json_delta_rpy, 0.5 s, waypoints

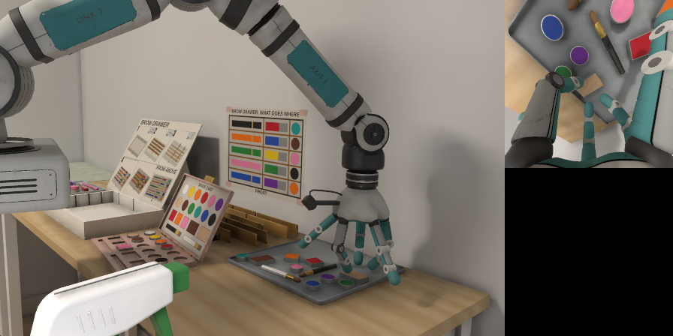R 674 -138 38, 0 0 -100, 98 19 0, 38, tips 0 -27 147, 113 -37 129, 16 22 147, -16 22 147, -109 -35 133. Base. Camera 111 -809 347, 44 89 -15, 90 -44 2

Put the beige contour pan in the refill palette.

{"arm": {"position": {"x": 10.7, "y": -0.8, "z": 0.0}, "thumb": {"thumb_x": 0.0, "thumb_y": 0.4, "thumb_z": 0.0}, "index": {"index_x": 0.6, "index_y": -0.2, "index_z": -0.6}, "middle": {"middle_x": -0.4, "middle_y": -0.1, "middle_z": 0.0}, "ring": {"ring_x": 0.2, "ring_y": 0.1, "ring_z": 0.0}, "little": {"little_x": -2.7, "little_y": -1.3, "little_z": -2.8}}, "base": {"forward": -7.8, "left": 0.0, "turn_left": 0.0}}
